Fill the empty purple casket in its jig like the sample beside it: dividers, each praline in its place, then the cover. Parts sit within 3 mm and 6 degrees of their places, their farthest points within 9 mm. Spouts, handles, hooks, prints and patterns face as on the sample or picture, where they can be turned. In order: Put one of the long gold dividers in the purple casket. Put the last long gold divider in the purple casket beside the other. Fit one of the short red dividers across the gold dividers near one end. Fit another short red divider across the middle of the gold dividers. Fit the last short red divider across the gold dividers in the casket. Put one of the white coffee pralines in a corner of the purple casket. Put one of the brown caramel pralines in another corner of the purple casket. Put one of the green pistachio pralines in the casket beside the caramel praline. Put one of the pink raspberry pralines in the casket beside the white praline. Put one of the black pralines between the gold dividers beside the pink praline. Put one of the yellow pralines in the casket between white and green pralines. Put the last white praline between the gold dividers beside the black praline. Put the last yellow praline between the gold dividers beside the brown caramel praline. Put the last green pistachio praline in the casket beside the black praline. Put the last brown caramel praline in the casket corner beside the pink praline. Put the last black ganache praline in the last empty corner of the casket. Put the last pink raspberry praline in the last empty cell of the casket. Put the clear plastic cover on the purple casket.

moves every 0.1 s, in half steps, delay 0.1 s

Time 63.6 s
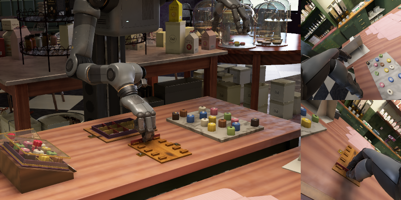C516 R497620579507599492557489419000t517538624i524554625m506555625r487540566e431584676 L571543647500600500427500569096t517513622i529394623m506393625r482393621e584503747

Rt502517493i499492496m500494496r500500498
Rt504528486i499486493m500489492r500500497
Rt504530485i499484492m500487492
Rr500500497
Ri499484493m500487493r500500497
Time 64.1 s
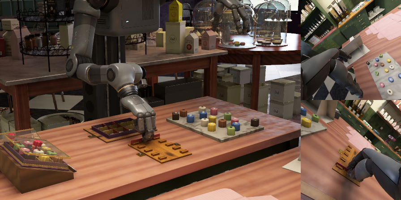C516 R497621579506599492557490418000t516541623i524553624m506553623r487540564e431584676 L571543647500600500427500569096t517513622i529394623m506393625r482393621e584503747

Rr500500497
R500494500r500500497
R500484500
R498470502500494500500i499483492r500501497
R496456504500486500500
